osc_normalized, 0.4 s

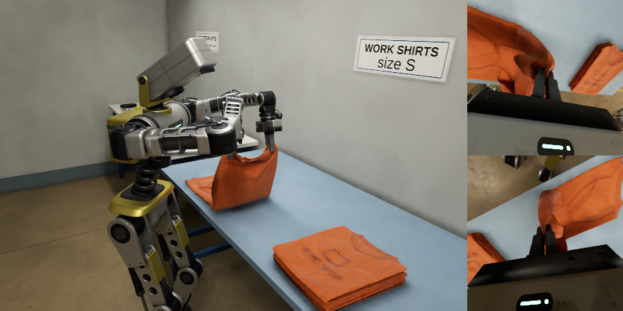R 281 117 268, -9 10 -99, -59 80 13, 5. L 418 254 266, 17 -17 -97, 77 -59 24, 4. Base. Camera 634 -1085 724, -25 90 -34, 96 28 2

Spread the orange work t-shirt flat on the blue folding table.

[-0.022, 0.052, 0.004, 0.000, 0.012, 0.038, 0.99, -0.048, 0.077, -0.001, 0.002, 0.001, 0.051, 1.00, 0.000, 0.000, -0.037]
